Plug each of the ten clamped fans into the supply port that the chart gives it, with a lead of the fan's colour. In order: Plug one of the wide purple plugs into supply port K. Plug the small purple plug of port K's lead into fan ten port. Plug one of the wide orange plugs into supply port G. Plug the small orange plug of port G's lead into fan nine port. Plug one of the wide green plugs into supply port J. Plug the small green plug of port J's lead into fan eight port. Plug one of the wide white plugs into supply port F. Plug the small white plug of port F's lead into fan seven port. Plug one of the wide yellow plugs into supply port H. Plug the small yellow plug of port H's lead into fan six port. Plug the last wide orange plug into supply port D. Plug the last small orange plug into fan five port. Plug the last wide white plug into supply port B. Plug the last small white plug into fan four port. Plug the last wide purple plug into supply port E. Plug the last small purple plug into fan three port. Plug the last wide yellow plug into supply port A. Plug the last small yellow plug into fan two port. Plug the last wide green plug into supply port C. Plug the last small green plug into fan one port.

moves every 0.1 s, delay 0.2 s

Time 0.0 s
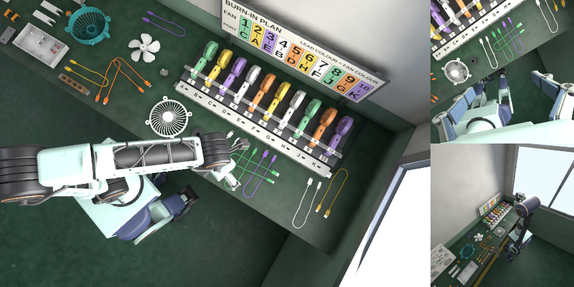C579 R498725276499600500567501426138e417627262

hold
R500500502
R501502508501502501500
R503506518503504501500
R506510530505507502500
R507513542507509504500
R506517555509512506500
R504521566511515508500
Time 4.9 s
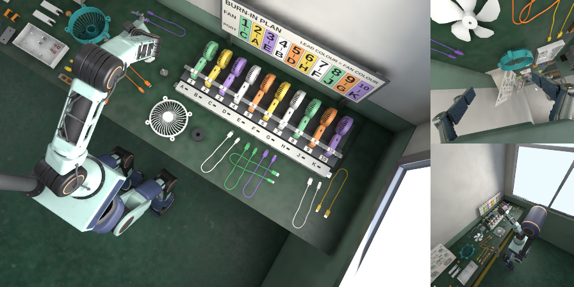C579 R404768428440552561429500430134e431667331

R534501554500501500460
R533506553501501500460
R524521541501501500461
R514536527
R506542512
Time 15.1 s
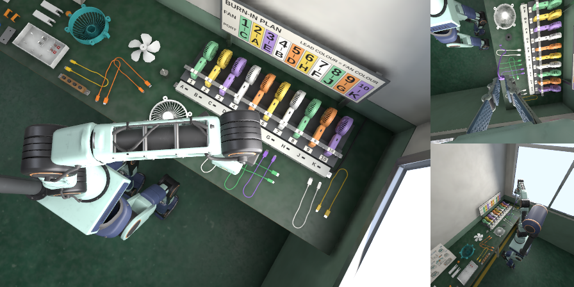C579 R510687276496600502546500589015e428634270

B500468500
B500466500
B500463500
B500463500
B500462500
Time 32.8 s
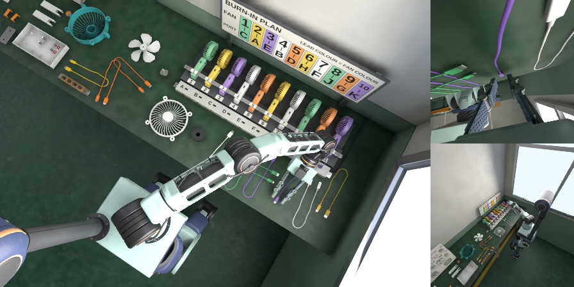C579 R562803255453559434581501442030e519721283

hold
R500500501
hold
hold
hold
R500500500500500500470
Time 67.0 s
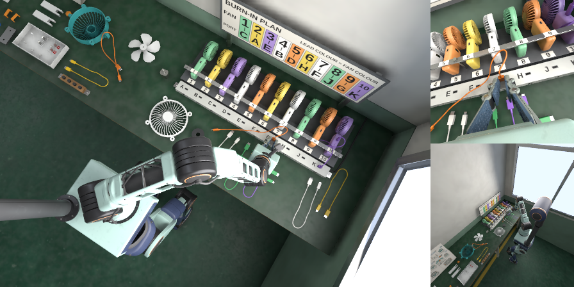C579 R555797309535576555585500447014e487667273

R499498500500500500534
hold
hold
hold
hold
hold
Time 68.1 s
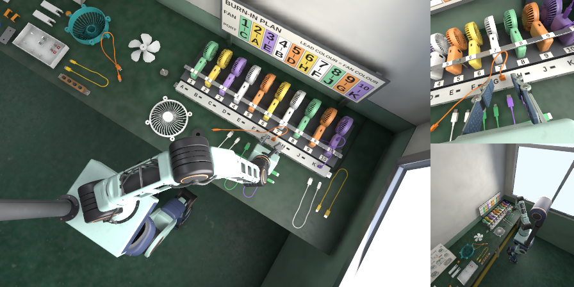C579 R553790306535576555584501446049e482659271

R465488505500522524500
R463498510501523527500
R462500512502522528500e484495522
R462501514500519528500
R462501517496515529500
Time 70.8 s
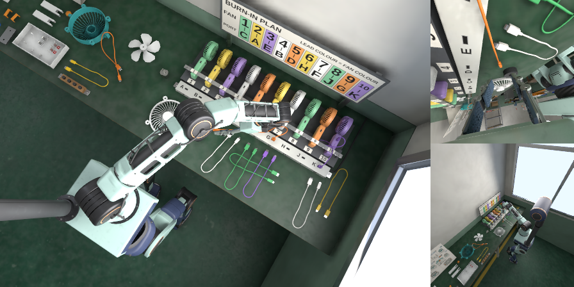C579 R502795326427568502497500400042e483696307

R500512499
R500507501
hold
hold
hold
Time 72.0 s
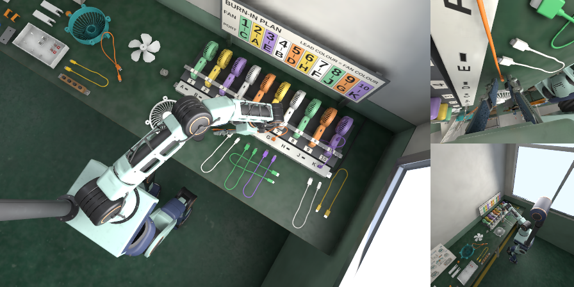C579 R501802326430571501499500400014e483698308

hold
hold
hold
R500492499
R500477498
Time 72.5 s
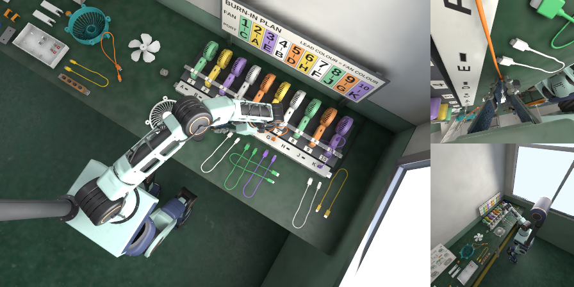C579 R501802326430571501499500400006e483698308

R504462498500499498500
R509454497500497495500
R518450496500493491500e484466500
R528449495500489487500e481468501
R536450495501486483500
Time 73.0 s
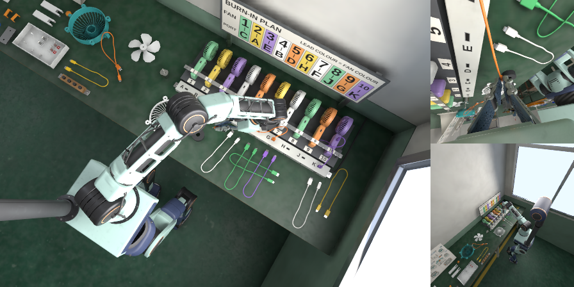C579 R504785325434575499502501400006e478683307

R542450495502485479500
R544451495504484478500
R545450495505483478500
R545450495506484478500
R545450495508484478500
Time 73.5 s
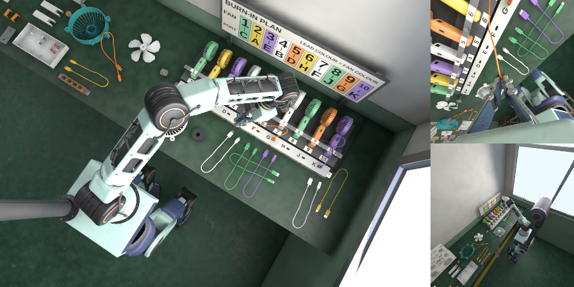C579 R525758322466594490529500404006e468665304

R545452495510484479500
R549454495511483479500
R553463496512483480500
R560475498514483481500
R564490499515484483500e522506480
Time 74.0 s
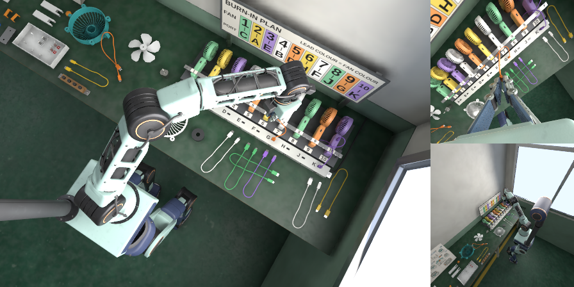C579 R551732319506600503557499418006e463652292

R566505500514485485500
R565518502513487487500
R563526503513489489500
R556533501513491491500
R547540499511492493500
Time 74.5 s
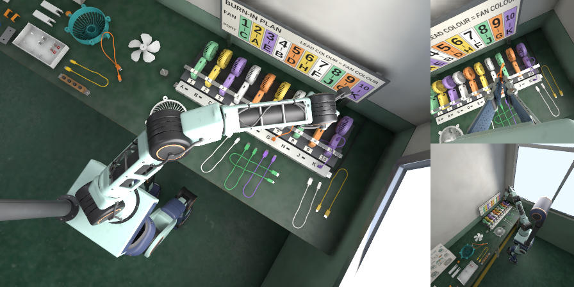C579 R585732319527591532577499437006e482664282

R534544497509494495500
R519549494506496497500
R506549493
R497549492501500499500
R495546492
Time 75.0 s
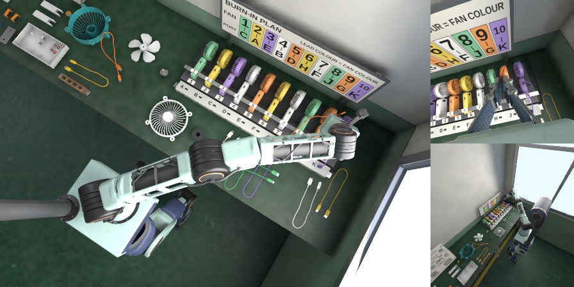C579 R604754318530582548585500447006e497683273

R495541494
R497534496
R498526498
R499518499
R500511500
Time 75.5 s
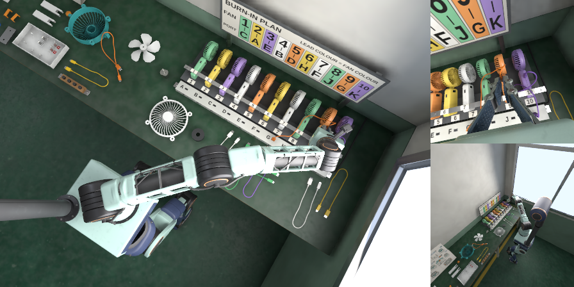C579 R602776314531582548585500447006e499688271

R500506500
R500502500
hold
hold
hold
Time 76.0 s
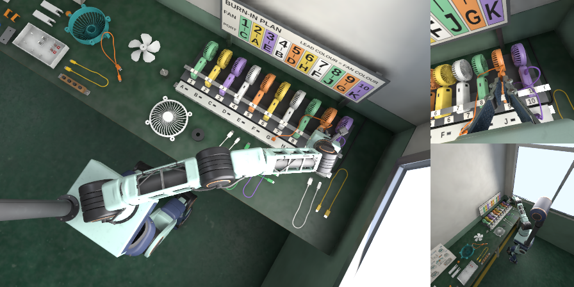C579 R602780314531582548584500446006e499690271

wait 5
R500505501504500498500e499498496
R499509502508500495500e502497490
R500509502506500496500e503500490
R501506501
R500504501
R500504500
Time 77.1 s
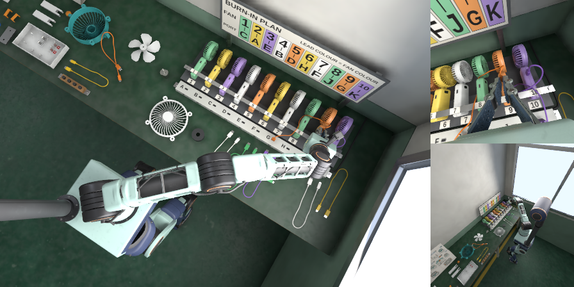C579 R602783315535576554584500446006e500690268

R499507499
R499510499
R499513498
R498515498
hold
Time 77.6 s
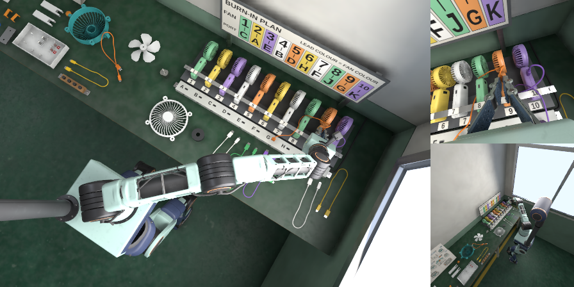C579 R602784315535575555585500447006e500690267

hold
R500504500
R500499501
R500498501
hold
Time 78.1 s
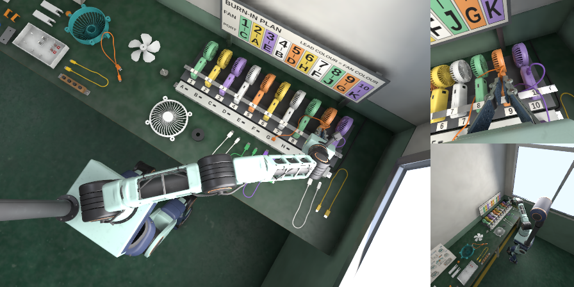C579 R602785315534577554584500446006e500691268

hold
R500498500501500500523
hold
hold
hold
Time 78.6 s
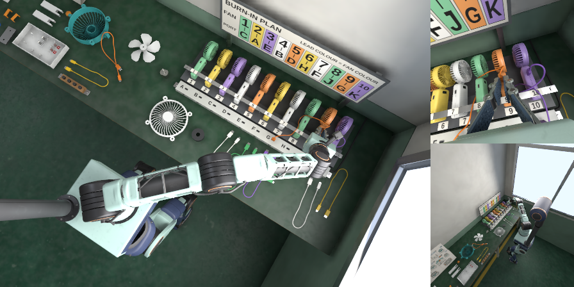C579 R602785315534576554584500446019e500690268

hold
hold
R499493498
R497479495
R493465491499502501500
R488460488496506503500
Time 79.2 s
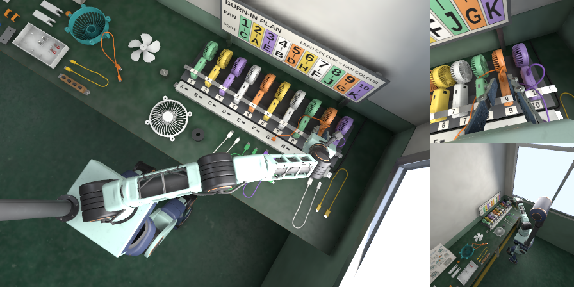C579 R601783315534576555584500446030e499687267

R481467487492513507500
R474480486487523512500
R470492486485530516500
R471498487486531518500
R471500485488531520500e486511542
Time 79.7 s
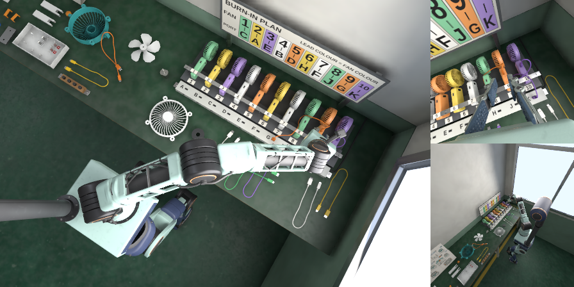C579 R592767308535587534568502426030e486669281

R470500485490531521500
R469501487492531522500
R469502487495532523500
R468502488498532524500
R469503489500532523500
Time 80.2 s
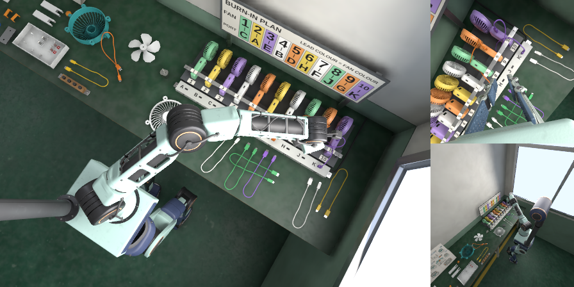C579 R576766300510599504515502401030e484676293

R469504491503532522500
R471505494506532521500
R471506495509533520500
R473507498511534518500
R474507500512533516500e501491487
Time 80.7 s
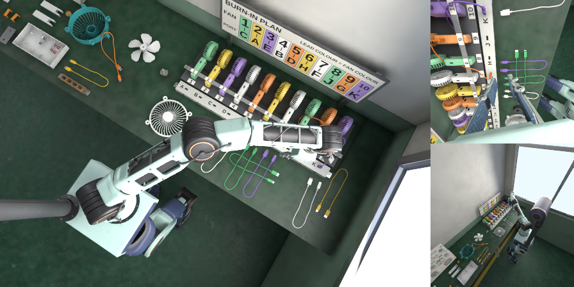C579 R560768296474596514456502410030e492682285

R476509502513533513500
R477510504514534511500
R477511506515534509500
R479512507515534507500
R479512508516534505500e490480490
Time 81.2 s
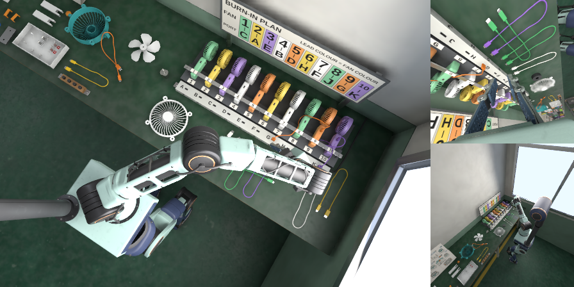C579 R546772297474580554411502454030e490673278

R480513508516534503500e491483490
R480515507516534501500e494487489
R481521506514530500500e502498491
R484529505510523499500e511512495
R490530503505513499500e514519499
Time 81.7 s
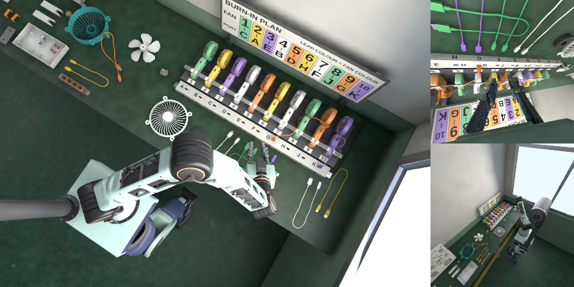C579 R535780301514558580402500517030e487666272

R494523501502506499500
R497514501
R498508501
hold
R500501500
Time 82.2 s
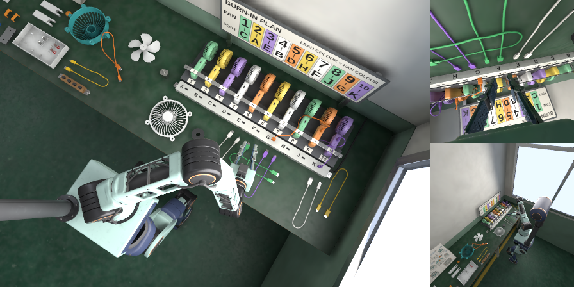C579 R531791302530552580406500535030e492673272

hold
hold
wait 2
R496513501499506501500
R492526502498510501500
R492529502498508501500
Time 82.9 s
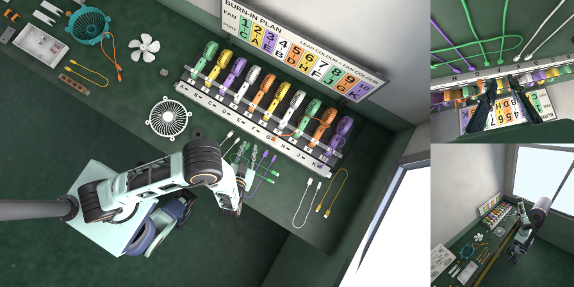C579 R531794302532553579407500537030e492674273

R497521501
R500514500
R500507500
hold
R500501500
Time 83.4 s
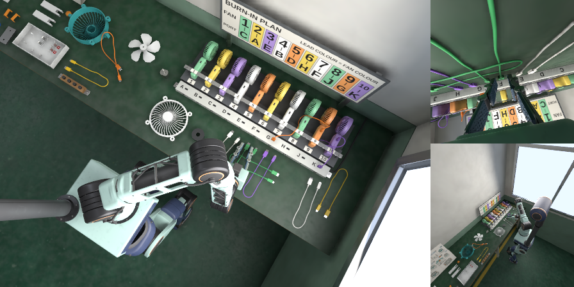C579 R529804303537554576410500544030e496682274

hold
hold
hold
R500500500500500500470
hold
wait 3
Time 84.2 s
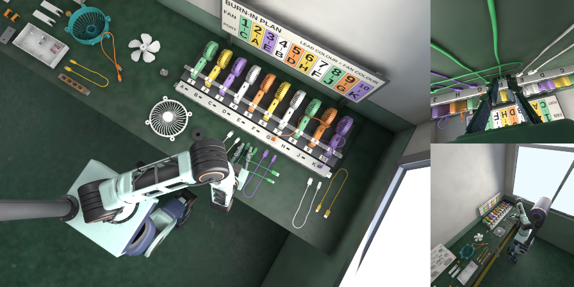C579 R529804303537554576410500544016e496682274

hold
hold
hold
R500492500
R500477500
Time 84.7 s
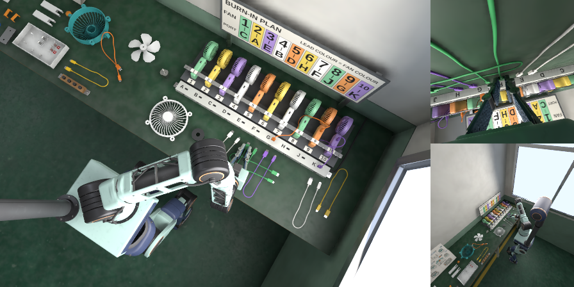C579 R529804303537554576410500544015e496682274

R499462500498495501500e480464502
R499452501496487502500e472455502
R499448502493478502500e469456500
R499450502490469502500e472465503
R499453501487464501500
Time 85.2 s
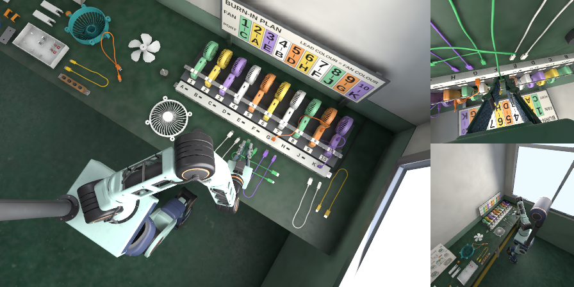C579 R528784303522559578404500528015e484663274

R499458501486463499500
R500456500486463497500
R500456500487463496500
R499456500488462494500
R499456501489462492500
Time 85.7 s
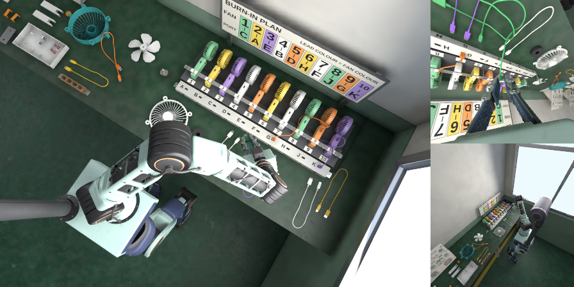C579 R528760304477577559408502461015e475654279

R500455501490463491500
R500456501491463490500
R501456501493463489500e487495511
R500456501495464488500
R500456501496463488500
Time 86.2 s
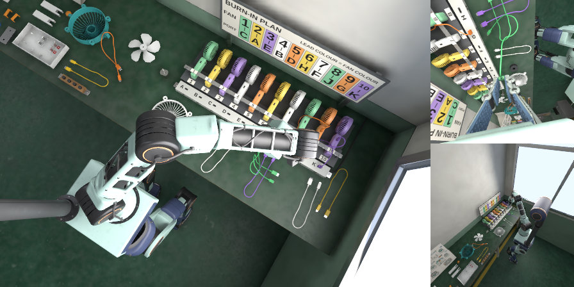C579 R528736304464591522455504411015e468651284

R501455501498462487500
R502456502500463487500
R501456502502464487500
R501455502503464487500
R501456502505465488500
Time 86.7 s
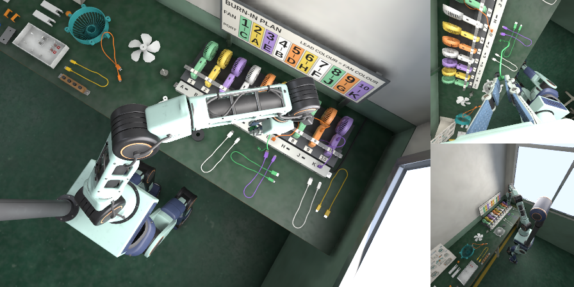C579 R529712305481598501523505403015e457643283

R502458502507466490500
R502460502507468491500
R501468501506474493500
R500478501505482496500
R500488501504489498500
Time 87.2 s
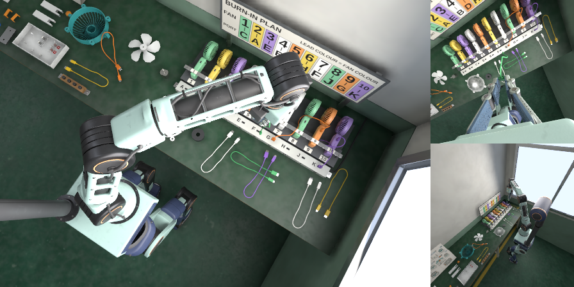C579 R529690306499600506575505434015e448636275

hold
R500499500
hold
hold
hold
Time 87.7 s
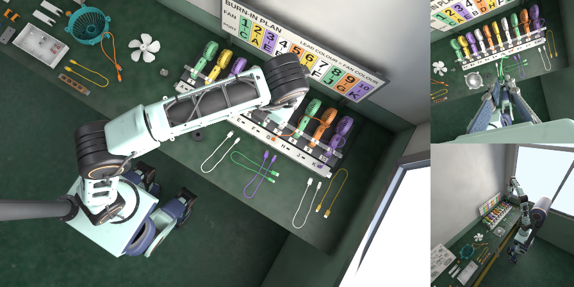C579 R530687306500600509581506442015e448636273

hold
hold
hold
hold
hold
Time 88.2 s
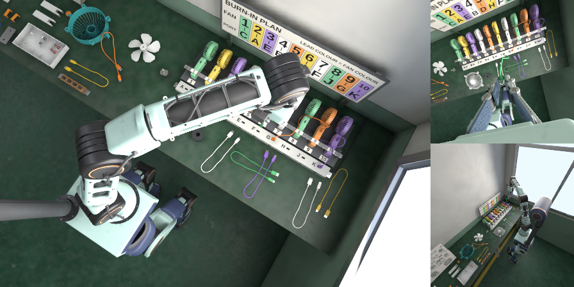C579 R530687306500600509581506441015e448636273

hold
hold
hold
R502503493500489499500
R504506486501477498500
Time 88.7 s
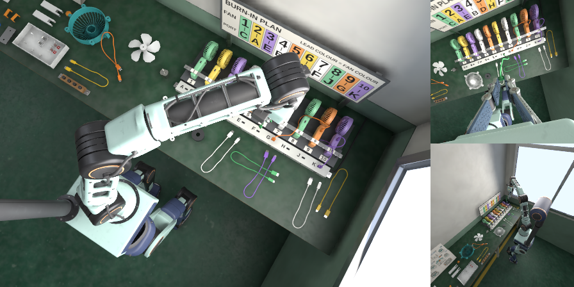C579 R530687306500600509581506441015e448636273

R505507480502469498500
R506508476503463498500
R508509470503461498500
R509510465503461498500
R510510461503461499500
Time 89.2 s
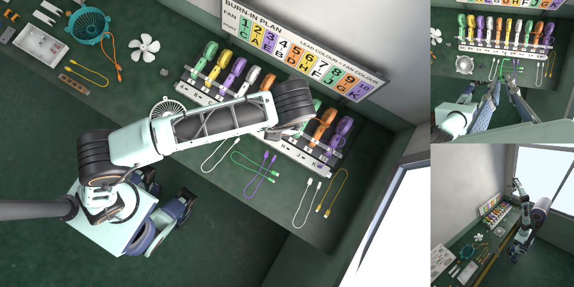C579 R532691294497599513600504496015e450635268

R510509458503461500500
R510509457503460500500
R510509459503462500500
R509509464502464501500
R508508469502467502500
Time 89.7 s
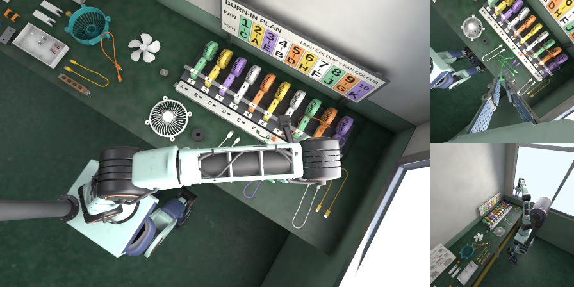C579 R538696272487598514577501564015e460639261

R506506474501475501500
R505504476501484500500
R504502480500492500500
R504501483
R503500488
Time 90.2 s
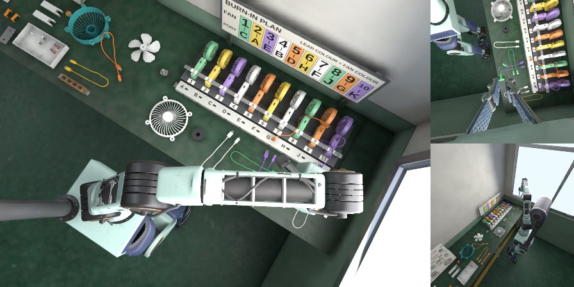C579 R541699258480597510546500589015e468644256

R502500492500500500500
hold
hold
R500500500
hold
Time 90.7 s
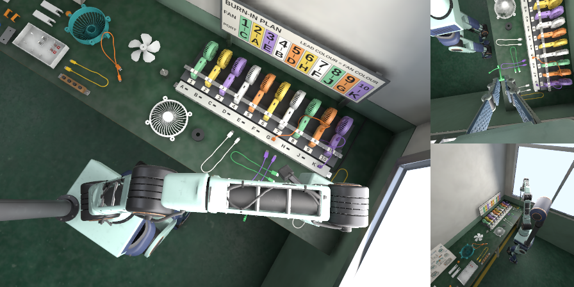C579 R542699255480597510546500589015e470645255

hold
hold
hold
hold
hold
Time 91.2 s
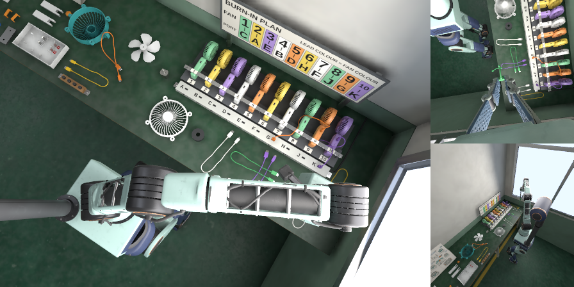C579 R542699254480597510546500589015e470645254

hold
B500496500
B500489500
B501482500
B501475500
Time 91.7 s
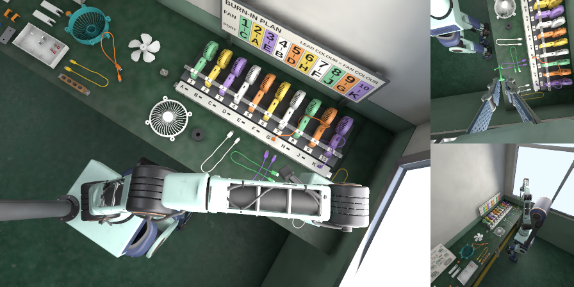C579 R544699254480598510546500589015e471645254

B501471500
B501469500
B501470500
B501474500
B500480500
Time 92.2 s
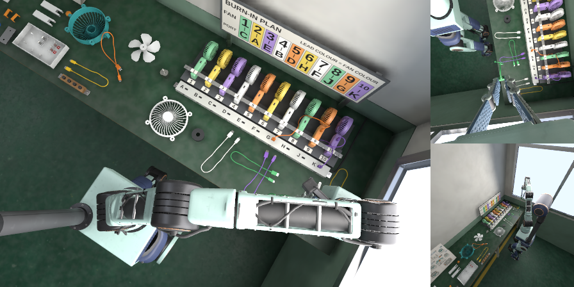C579 R557699246480597510546500589015e484645246

B500488500
hold
R499499501
hold
hold
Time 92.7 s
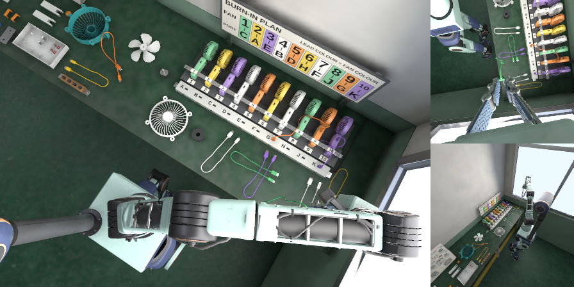C579 R562699243480597510546500589015e489645243

hold
hold
hold
hold
hold
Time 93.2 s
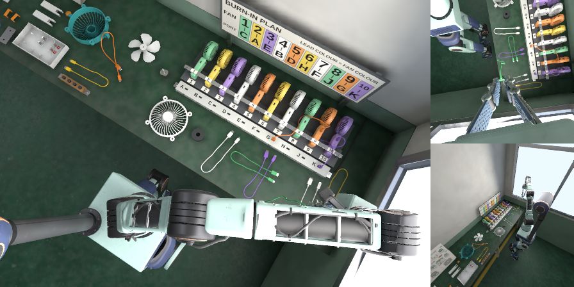C579 R562699243480597510546500589015e489645243

hold
hold
hold
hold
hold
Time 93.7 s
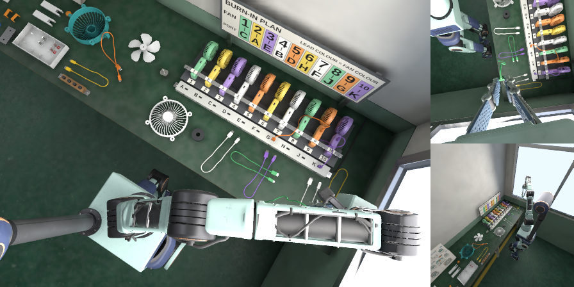C579 R562699243480597510546500589015e489645243

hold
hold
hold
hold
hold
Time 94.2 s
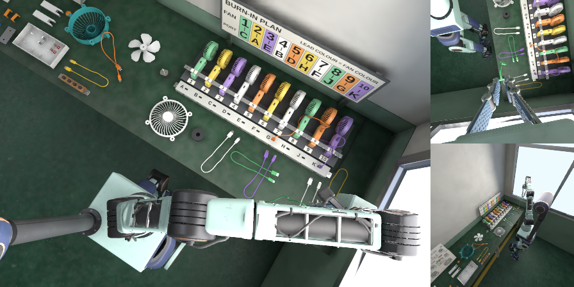C579 R562699243480597510546500589015e489645243

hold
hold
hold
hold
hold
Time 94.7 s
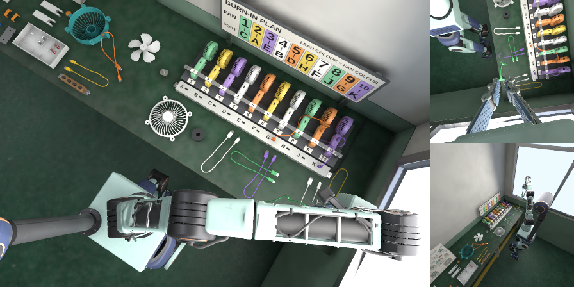C579 R562699243480597510546500589015e489645243

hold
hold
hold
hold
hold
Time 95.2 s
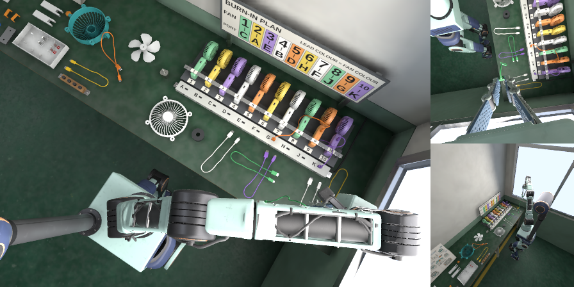C579 R562699243480597510546500589015e489645243

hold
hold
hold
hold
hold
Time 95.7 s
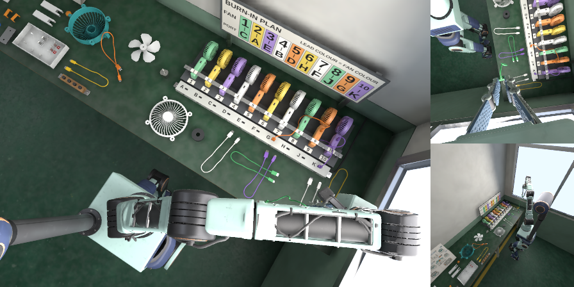C579 R562699243480597510546500589015e489645243

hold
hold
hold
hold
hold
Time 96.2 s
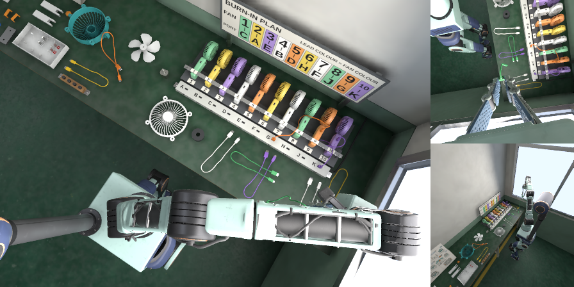C579 R562699243480597510546500589015e489645243

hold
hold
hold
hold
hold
